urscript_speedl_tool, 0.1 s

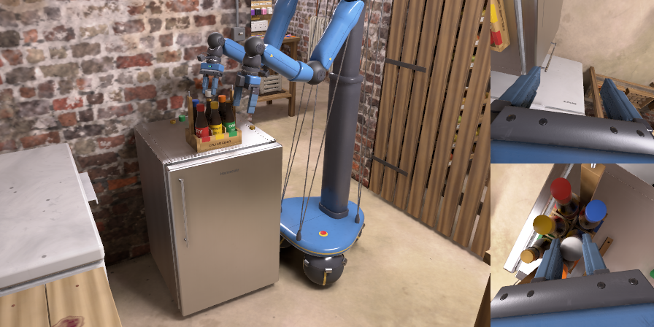R -167 543 1834, -15 92 -36, -92 -1 39, 33. L -14 516 1548, -19 97 -12, 52 0 -85, 94. Base. Camera 1626, -1 44 90, 100 1 0

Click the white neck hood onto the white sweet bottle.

speedl(in_tool([-0.018, 0.011, 0.040, 0.00, 0.00, 0.00]), a=5) # right
rq_move(255) # right
speedl(in_tool([0.000, 0.000, 0.000, 0.00, 0.00, 0.00]), a=5) # left
rq_move(0) # left
set_base([0.000, 0.000, 0.00])
